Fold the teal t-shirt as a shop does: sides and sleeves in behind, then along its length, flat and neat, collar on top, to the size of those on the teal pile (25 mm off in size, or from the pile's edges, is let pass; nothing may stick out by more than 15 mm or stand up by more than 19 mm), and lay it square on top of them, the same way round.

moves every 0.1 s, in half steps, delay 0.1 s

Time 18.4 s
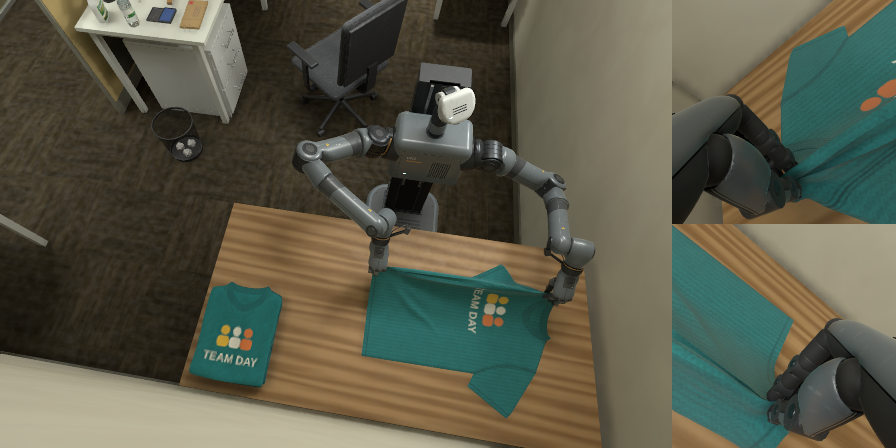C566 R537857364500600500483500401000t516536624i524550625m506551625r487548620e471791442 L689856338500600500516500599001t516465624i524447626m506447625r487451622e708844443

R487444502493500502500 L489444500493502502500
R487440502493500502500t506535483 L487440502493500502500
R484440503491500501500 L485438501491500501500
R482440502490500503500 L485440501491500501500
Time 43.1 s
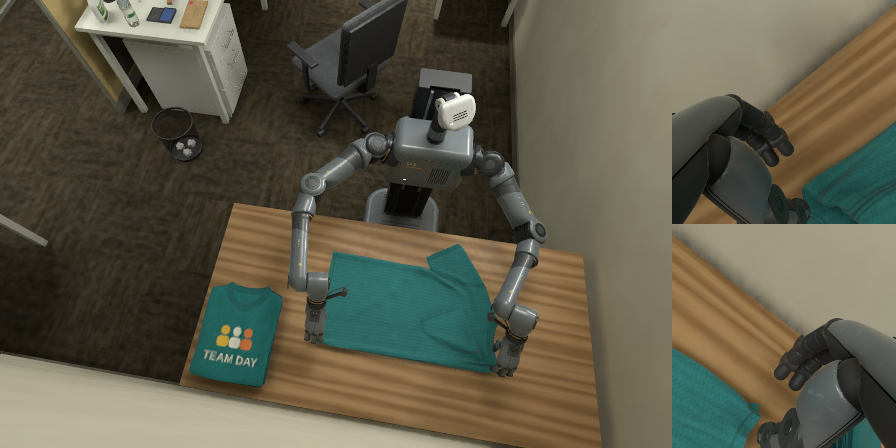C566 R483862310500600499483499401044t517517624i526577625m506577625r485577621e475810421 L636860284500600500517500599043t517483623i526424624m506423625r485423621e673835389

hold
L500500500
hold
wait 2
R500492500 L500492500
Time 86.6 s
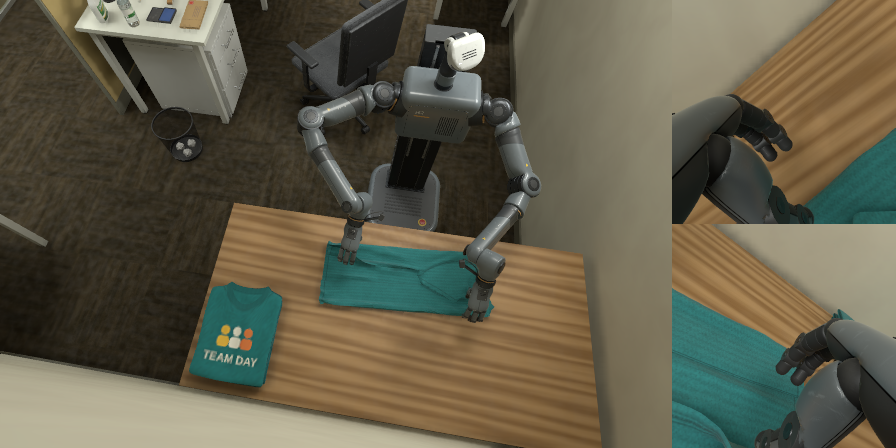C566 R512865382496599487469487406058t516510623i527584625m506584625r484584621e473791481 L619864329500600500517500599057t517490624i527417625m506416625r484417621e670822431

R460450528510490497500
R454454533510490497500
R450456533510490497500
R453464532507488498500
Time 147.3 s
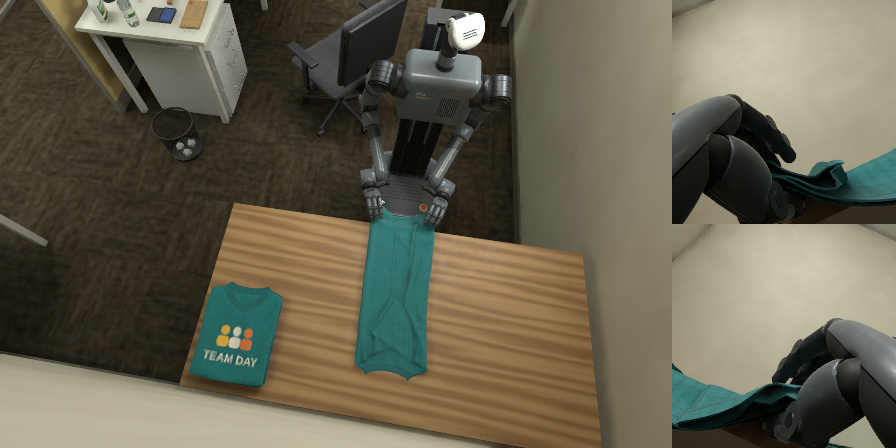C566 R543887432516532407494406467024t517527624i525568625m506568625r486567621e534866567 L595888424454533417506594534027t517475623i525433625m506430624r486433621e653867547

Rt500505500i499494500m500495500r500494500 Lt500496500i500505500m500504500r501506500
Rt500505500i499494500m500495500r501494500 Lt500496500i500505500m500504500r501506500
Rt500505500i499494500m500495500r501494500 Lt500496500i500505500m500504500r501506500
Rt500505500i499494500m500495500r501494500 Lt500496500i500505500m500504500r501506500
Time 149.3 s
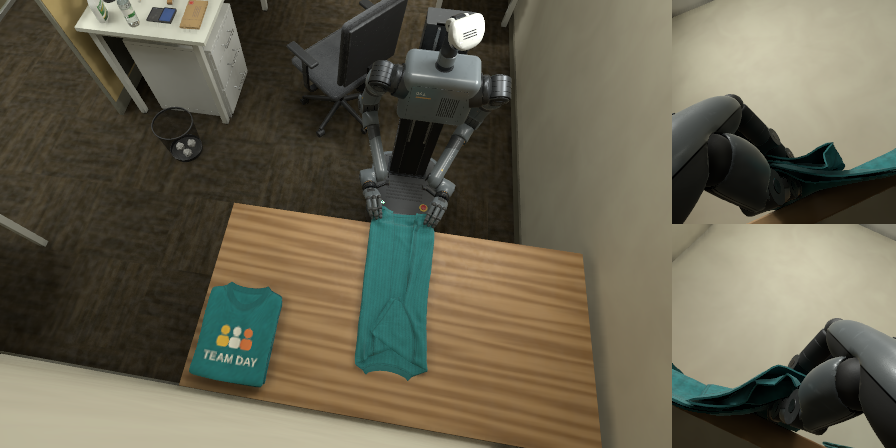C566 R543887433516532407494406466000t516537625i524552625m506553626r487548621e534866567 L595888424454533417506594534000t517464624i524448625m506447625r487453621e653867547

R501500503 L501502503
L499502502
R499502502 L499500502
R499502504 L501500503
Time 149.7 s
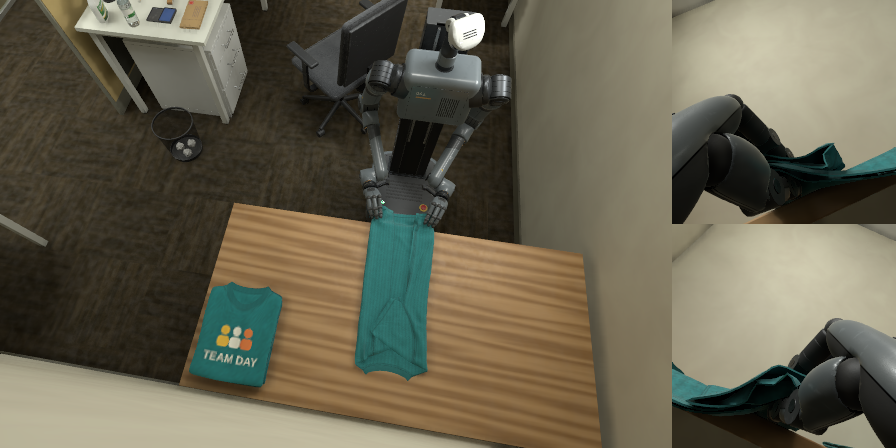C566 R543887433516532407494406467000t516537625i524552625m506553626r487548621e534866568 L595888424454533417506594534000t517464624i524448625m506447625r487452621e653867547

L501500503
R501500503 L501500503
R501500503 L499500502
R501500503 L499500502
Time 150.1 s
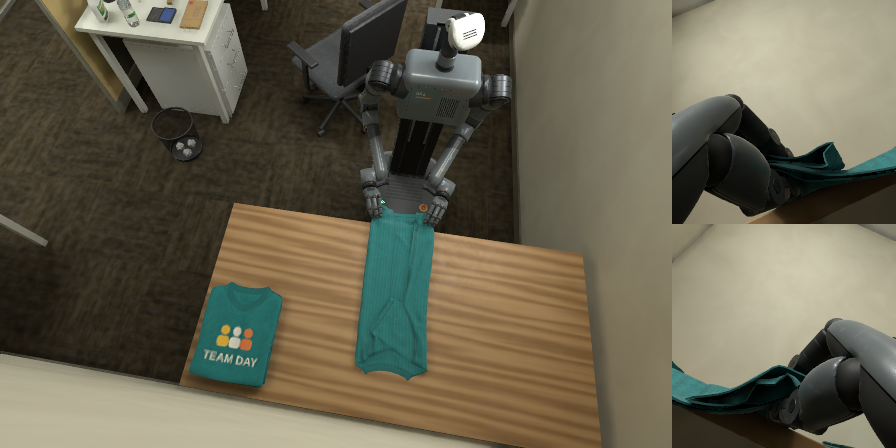C566 R543887434516532407494406466000t516537625i524552625m506553626r487548621e534866568 L595888425454533417506594534000t517464624i524448625m506447625r487452621e653867547

L499500502
hold
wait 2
R499496502502500501500 L502496501502500501500
R500492500504500499500 L502492501504502501500
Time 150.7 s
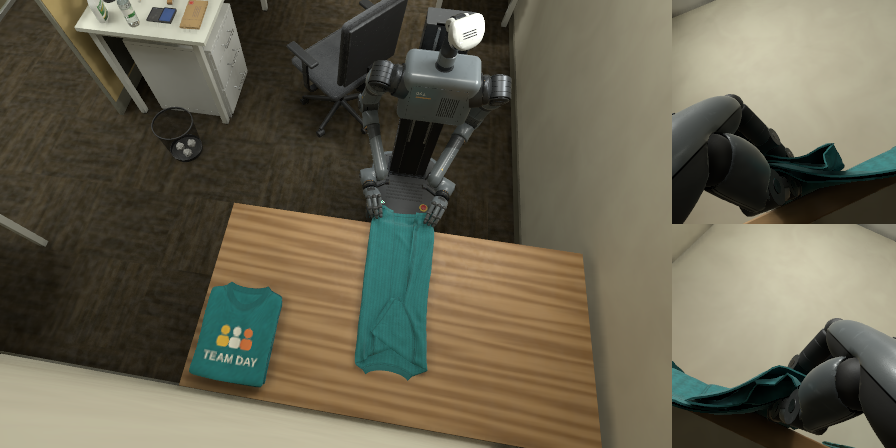C566 R543887434516532407494406467000t516537625i524552625m506553626r487548621e534866568 L595888425454533417506594534000t517464624i524448625m506447625r487452621e653867548

R500484500507500498500 L501484498506504500500
R498476499509500499500 L501476498508506501500
R498468499511500498500 L503468497512508502500
R499460497513500498500 L503462497514508503500
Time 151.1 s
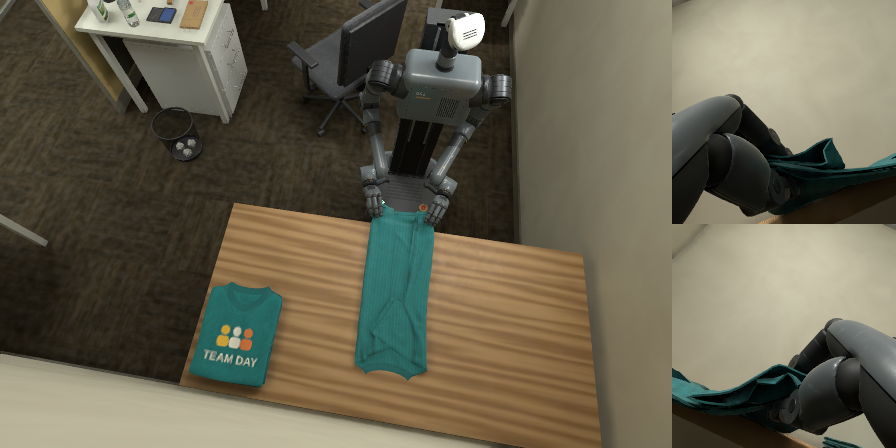C566 R543884434516537408494408462000t516537625i524551625m506553626r487548621e535865570 L595885425452536420506592538000t517464624i524448625m506447625r487452621e654867549

R498456495514500496500 L502458494516508502500
R498456493516500497500 L503456492516508502500
R500456494516500497500 L503456492515506499500
R500454494516500497500 L501454492515504499500
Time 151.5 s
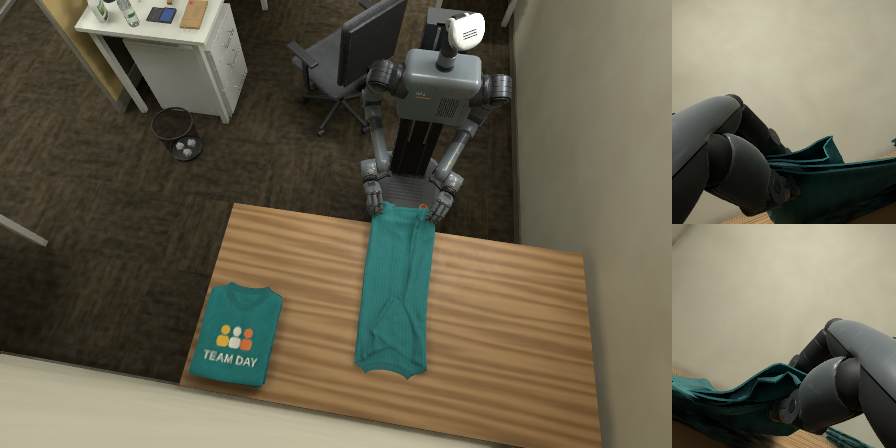C566 R543876433517546413492413452000t516537625i524551625m506553626r487548621e538864573 L595877424447544428508587548000t517464624i524448625m506447625r487452621e657866550

R498454493515500499500 L499454491515502499500
R499454491515500499500 L499454491515502499500
R499456491514500496500 L500456489515500499500
R500454489514500496500 L500456489515500499500
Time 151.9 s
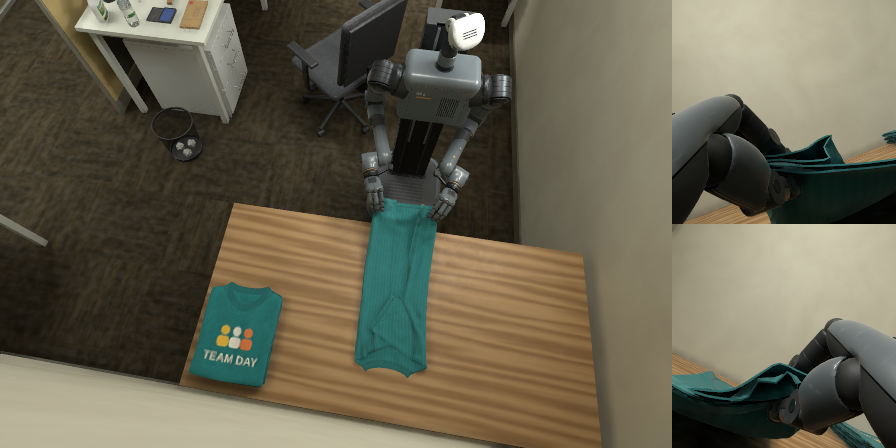C566 R542866431517556419491419442000t516537625i524551625m506553625r487548621e542865571 L595867422446553435510581558000t517464624i524448625m506447625r487452621e655867549

R498454489516500497500 L498456489516500497500t505465483
R498456489516500497500e488512468 L498454489517500495500e476508477
R498456489516500497500e470512466 L497456490515500495500e488510468
R498458489515500499500e461512461 L497458490513500494500e499512461
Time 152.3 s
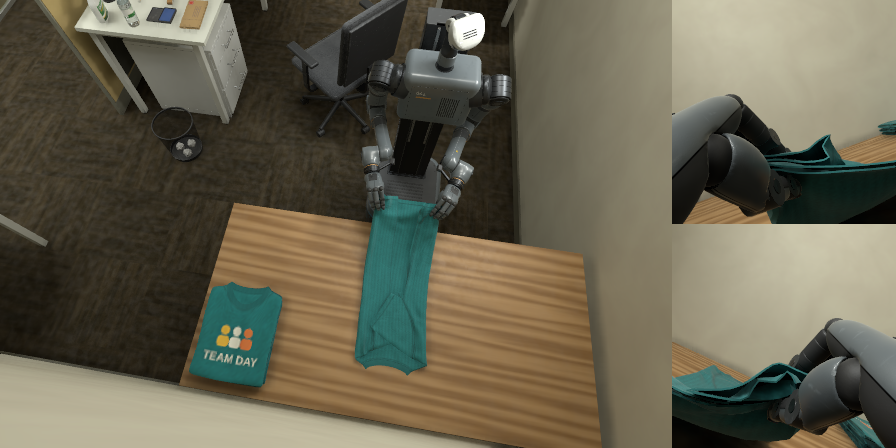C566 R542857429519565426488427433000t516537625i524551625m506553625r487548621e542867566 L595858420447562442511573567000t517463624i524448625m506447625r487452621e650868545

R498458489515500499500e455510454 L498458489513498494500e502512452
R498458489516500497500e450506450 L498458489515498493500e507512443
R498458489516500497500e456506444 L498460489515498493500e510510436
R498460487516500497500 L498460489515496493500e512508430
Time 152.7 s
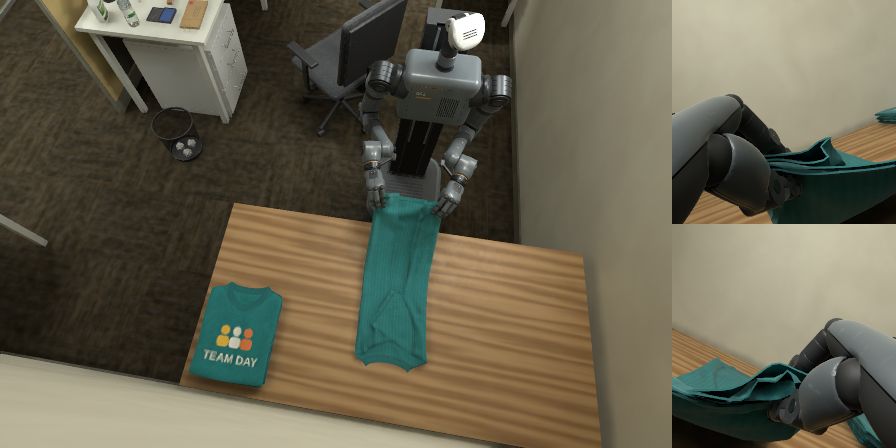C566 R541848427520573434487435425000t516538625i524551625m506553625r487548621e533869556 L594849418451570449514565575000t517463624i524448625m506447625r487452621e650870535

R498460487516500497500 L496462488515496493500e512506424
R498460487515500499500 L496462488515498495500e513502420
R500460489515500499500 L498462489515498495500e515496416
R498458489513500498500 L497460490513498494500e515490414
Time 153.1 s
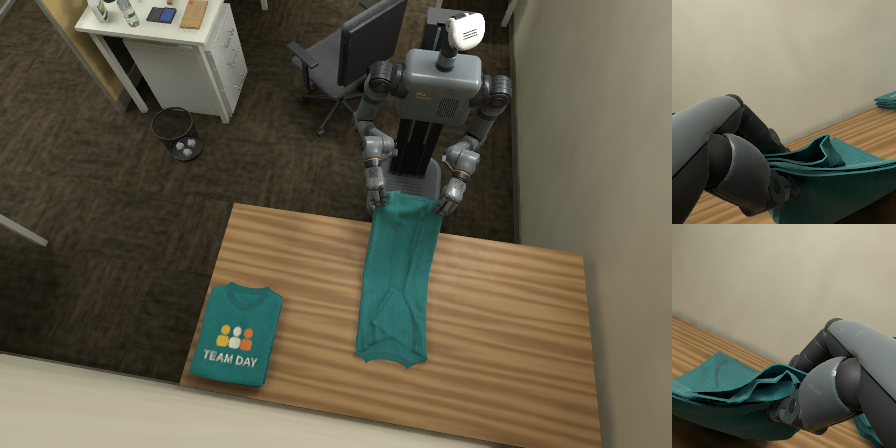C566 R541840424522579443486445418000t515538625i524551625m506553625r487548621e527870542 L594841416455578456514555582000t517463624i524448625m506446625r487452621e653872519

R498458489511500498500 L497458490510498495500e517486417
R500458489510500497500 L497460490510498495500e516482419
R498458489509500499500 L499460491510498497500e517476421
R498458489508500501500 L500458489508500496500e518472426
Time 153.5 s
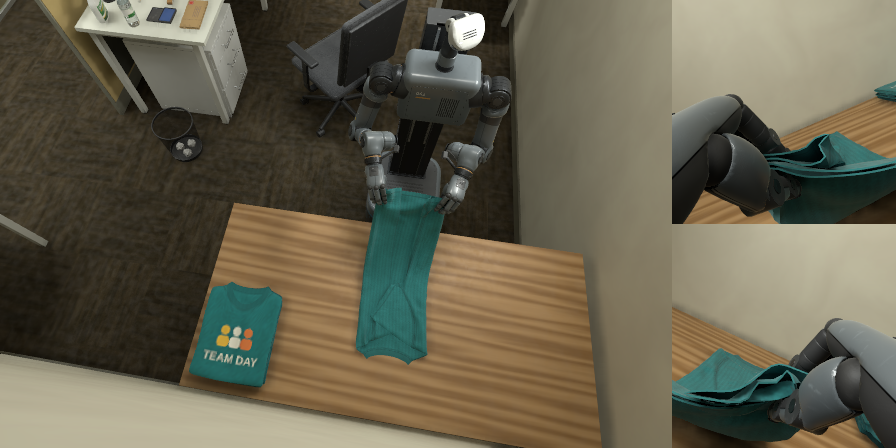C566 R541831422523584451485453413000t515538625i524551625m506553625r487548621e523868527 L593832413459583462515547587000t517463624i524448625m506446625r487452621e656869501

R497458490507500498500 L498458489508500496500e515468429
R499458491507500498500 L497458490508500496500e499470438
R499456491506500500500 L499458491505500498500e485474446
R499456491506500500500 L497458490505500498500
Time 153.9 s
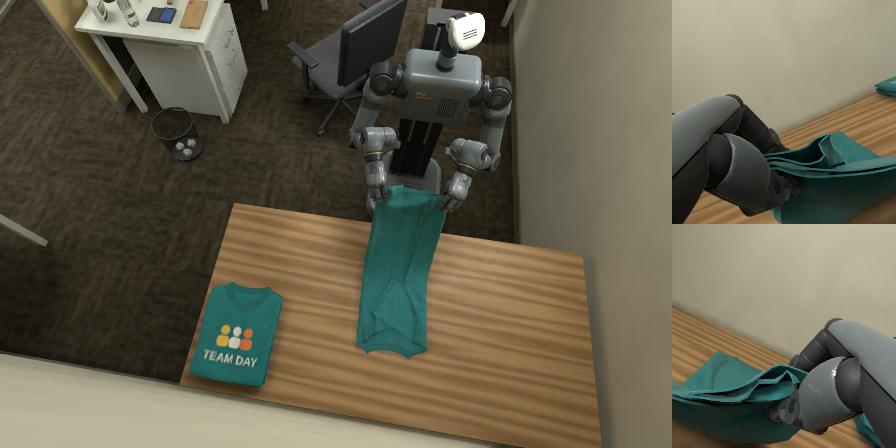C566 R540822420524586456485458410000t515538625i524551625m506553625r487548621e521864514 L593823411461586467515542590000t517463624i524448625m506446625r487452621e658863486

R499458491504500499500 L497458490505498498500
R499458491504500499500 L498458493503498497500
R498464493 L500464494
R498470495 L499472496503500499500
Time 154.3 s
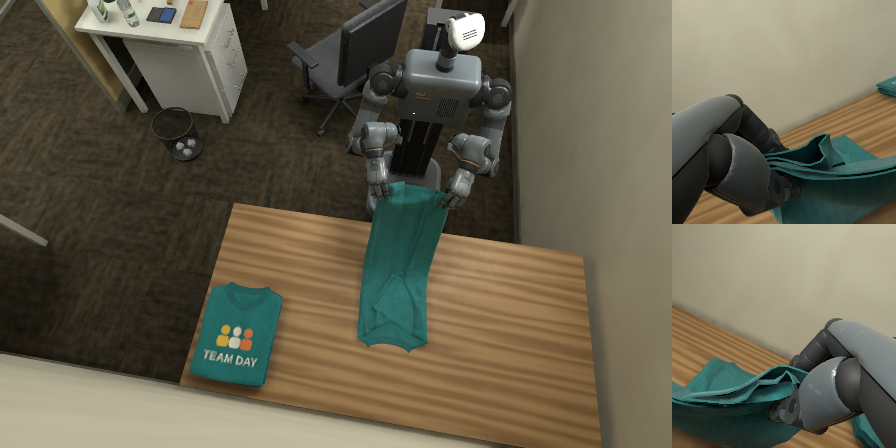C566 R540813418524588459485462409000t515538625i524551625m506553625r487548621e519858502 L593814409463588469515538591000t517463624i524448625m506446625r487452621e654857476

R501480498 L499482497
R501488498 L499488497
R500494500
L500498500
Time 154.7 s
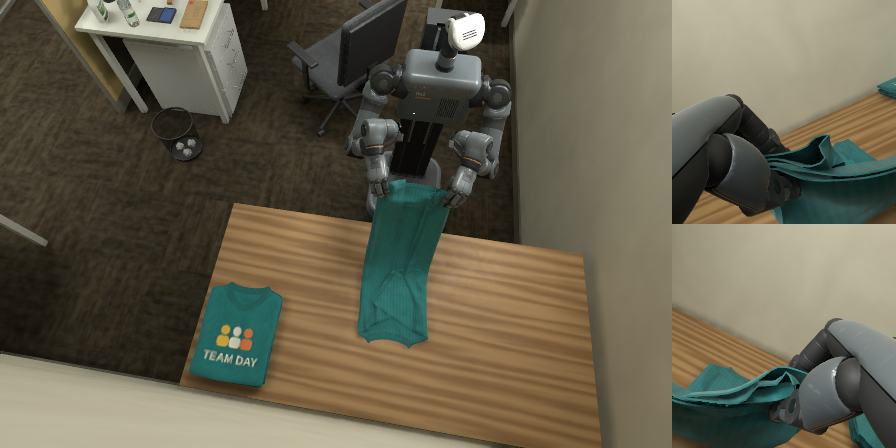C566 R540809417524588459485462409000t515538625i524551625m506553625r487548621e519855498 L593810408464588470515537592000t517463624i524448625m506446625r487452621e652854472

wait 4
R500500500
hold
R500500500503500499500
R500502500 L500502500
R500506500 L500506500
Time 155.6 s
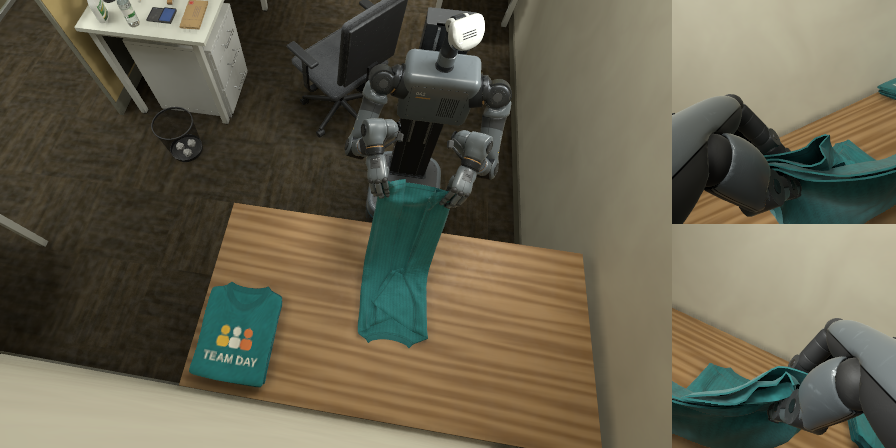C566 R540809417524588460484463408000t515538625i524551625m506553625r487548621e519855498 L593810408464588470515537592000t517463624i524448625m506446625r487452621e652854472

R499516497502500501500 L501516498503500499500
R499526496504500499500 L501526496505502498500
R499536496507500498500 L499534496507502498500
R499540496507500498500 L500538494506500500500
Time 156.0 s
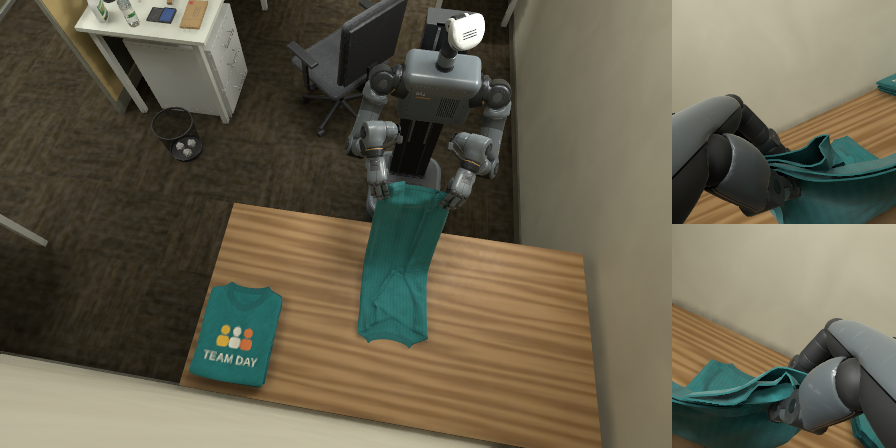C566 R540812417525589462484465408000t515538625i524551625m506553625r487548621e519856499 L593813408464589472516535592000t517463624i524448625m506446625r487452621e652855473

R499540496507500498500 L500538494506500500500
R500538494507500498500 L499538496507500498500
R500538494507500498500 L499538496507500498500
R498538495507500498500 L500538494507500498500
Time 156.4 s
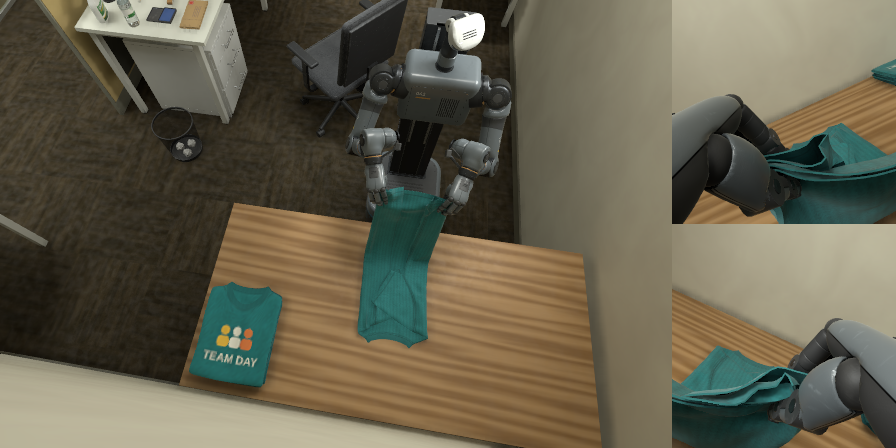C566 R540821415526591466484470406000t515538625i524551625m506553625r487548621e520859503 L592822407465591477516530594000t517463624i524448625m506446625r487452621e654858477

R499532496506500500500 L499532496504500499500
R499524497504500499500 L499522497504500499500
R501514498 L501514498
hold
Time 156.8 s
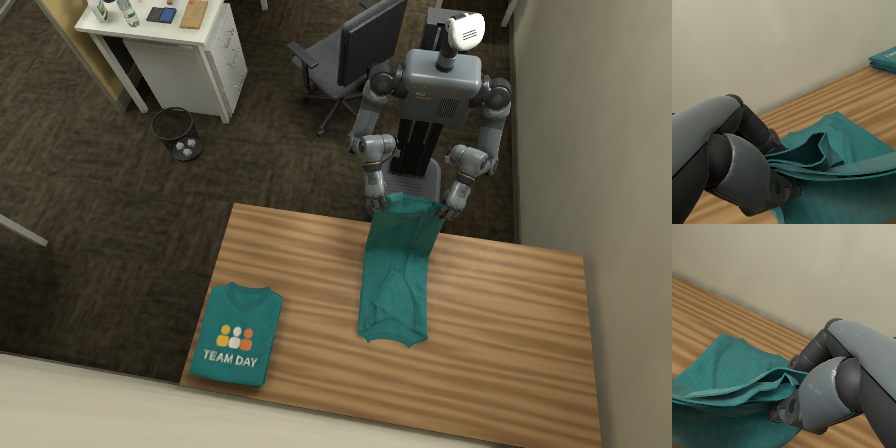C566 R539828415527592471484474405000t515538625i524551625m506553625r487548621e520861506 L592829406465592481516526595000t517463624i524448625m506446625r487453621e655860480

R500500500
hold
hold
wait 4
B504500500
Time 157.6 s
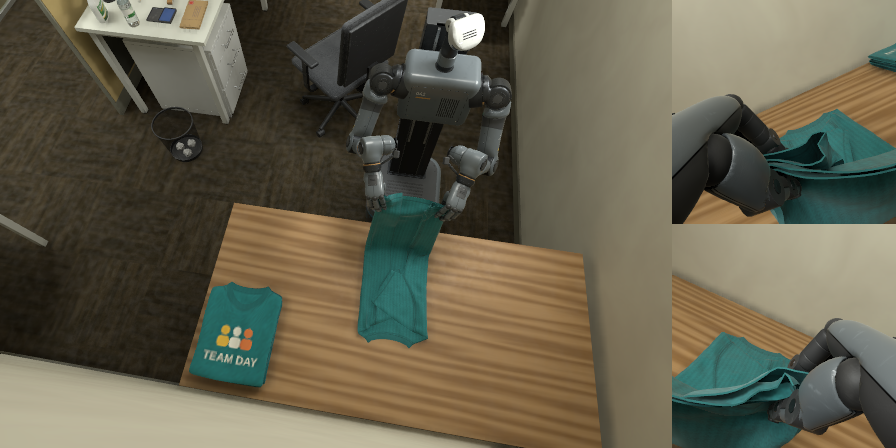C566 R539829414527592471484474405000t515538625i524551625m506553625r487548621e520861507 L593829406466592481516526595000t517463624i524448625m506446625r487453621e655860480

B513500500
B526500500
B539500500
B550500500
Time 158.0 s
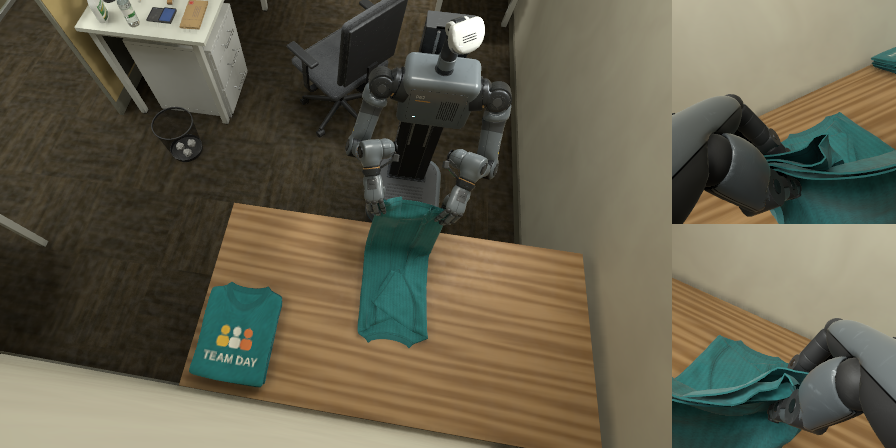C566 R538828408527592470484474405000t515538625i524551625m506553625r487548621e520861501 L591829399465592480516526595000t517463624i524448625m506446625r487453621e654860475

B557500500
B561500500
B563500500
B561500500
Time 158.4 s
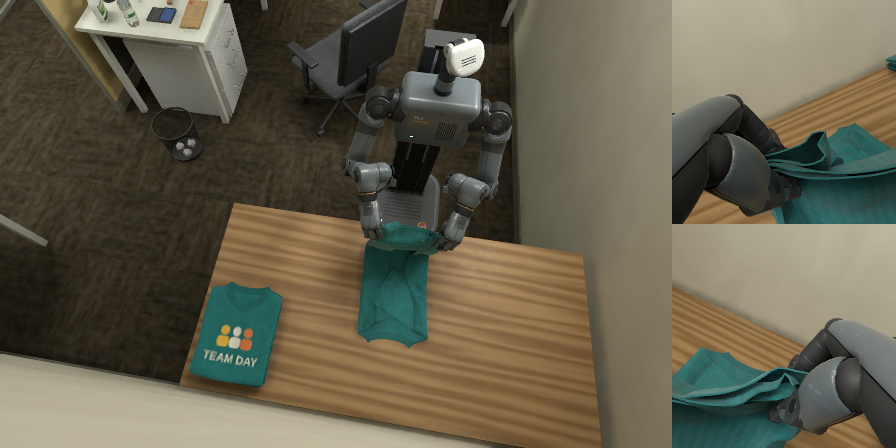C566 R534828382527592471484474405000t515538625i524551625m506553625r487548621e516861478 L587829373466592481516526595000t517463624i524448625m506446625r487453621e650860451

B557500500
B549500500
B539500500
R502496507500500500500 B527500500
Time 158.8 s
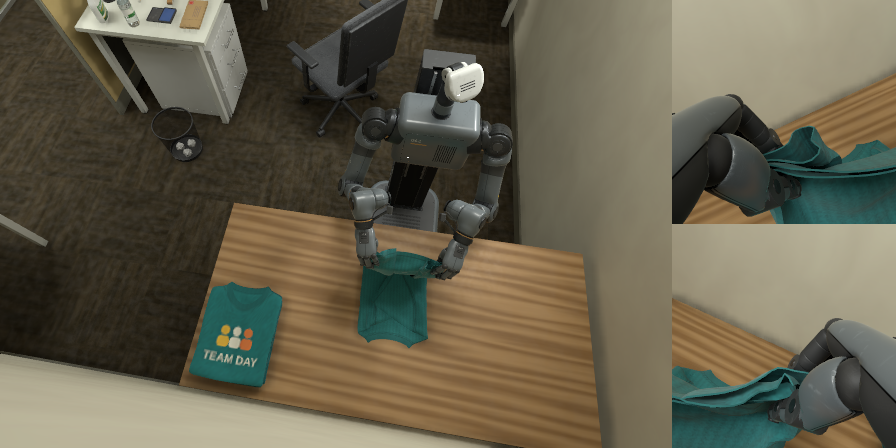C566 R530829358527592471484475405000t515538625i524551625m506553625r487548621e512861453 L583830349466592481516526595000t517463624i524448625m506446625r487453621e646860427

B514500500
hold
hold
hold
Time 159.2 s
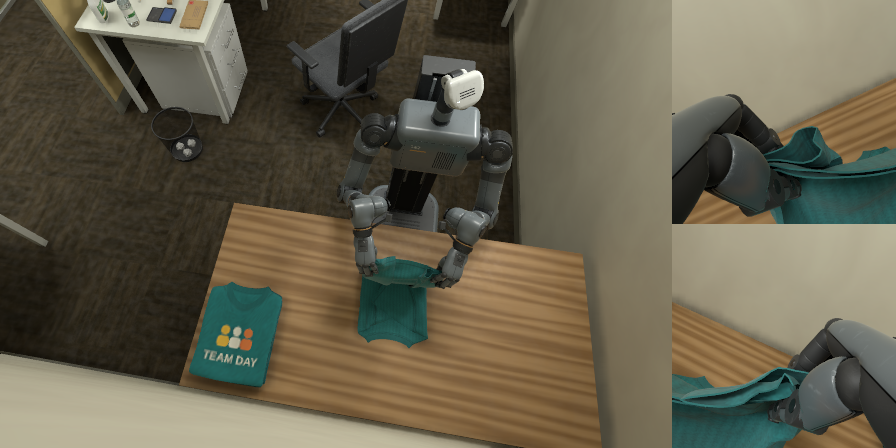C566 R530829353527592471484475405000t515538625i524551625m506553625r487548621e510861445 L582830344466592481517526595000t517463624i524448625m506446625r487453621e645860419

L500500500
R499502497
hold
hold
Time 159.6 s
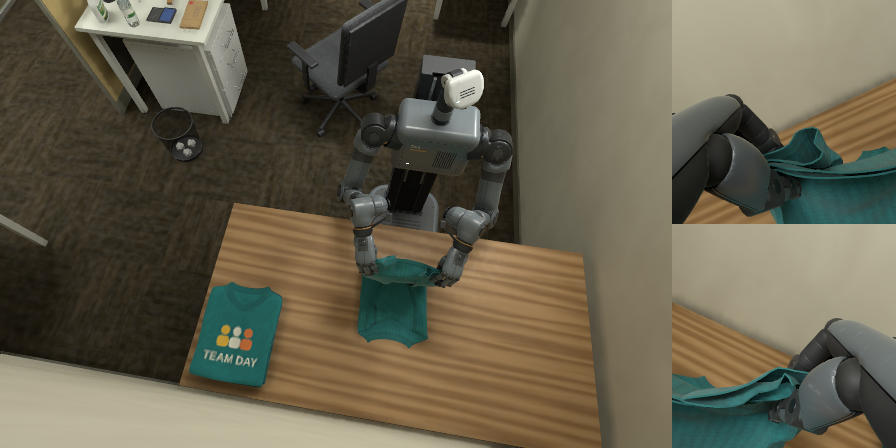C566 R530829353527592471484475405000t515538625i524551625m506553625r487548621e510861446 L582829345466592481516526595000t517463624i524448625m506446625r487453621e645860419

hold
hold
hold
hold
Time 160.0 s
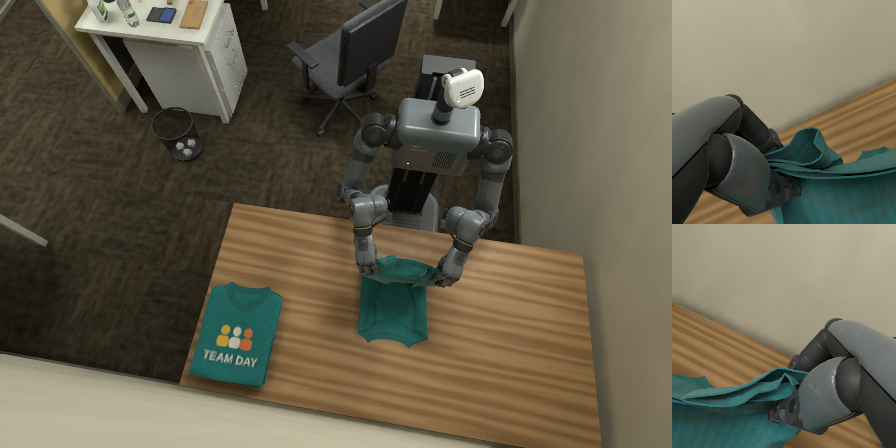C566 R530829354527592471484475405000t515538625i524551625m506553625r487548621e510861446 L583829345466592481516526595000t517463624i524448625m506446625r487453621e645860419

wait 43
R501504498 L499502497
R500508494502500501500 L500508494503500499500
R498514489504500501500 L500514489503500497500
R496520482506500502500 L498520482503500497500
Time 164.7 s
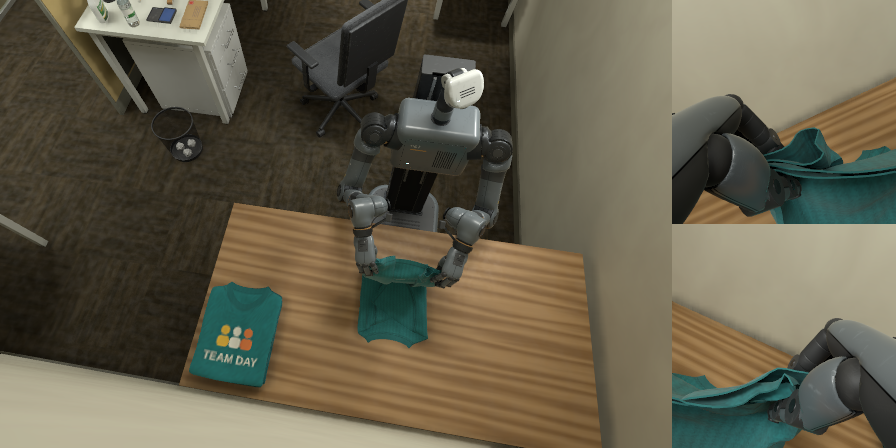C566 R530830353527592472484475404000t515538625i524551625m506553625r487548621e510861446 L582830344466592482517525595000t517463624i524448625m506446625r487453621e645860419

R496530475506500502500 L496528475506498496500
R495536471508502503500 L497534471508498496500
R494538470509502503500 L495536471508500496500
R494538468509500503500 L496538469508500494500
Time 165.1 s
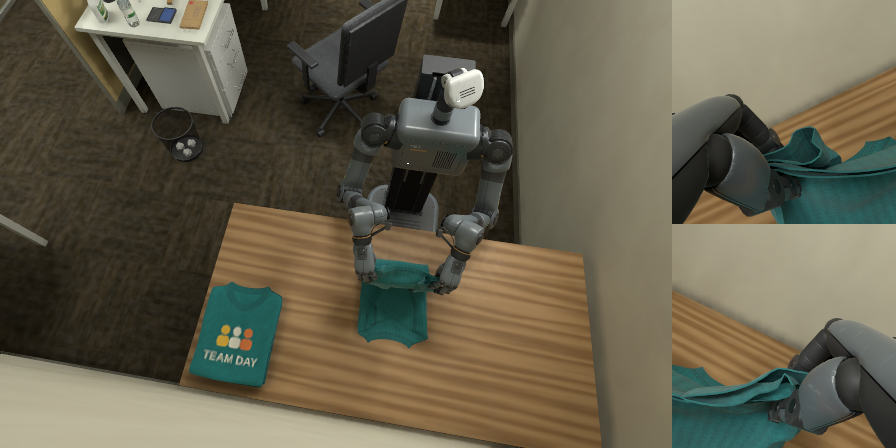C566 R529836348525594476484480403000t515538625i524551625m506553625r487548621e510860445 L582836339469594485516521596000t517463624i524448625m506446625r487453621e644859418

R496540469508500501500 L498538470508498494500
R495540471508502501500 L497538471508498494500
R495538471510502501500 L495540471508500494500
R494538470510500501500 L495540471508500494500
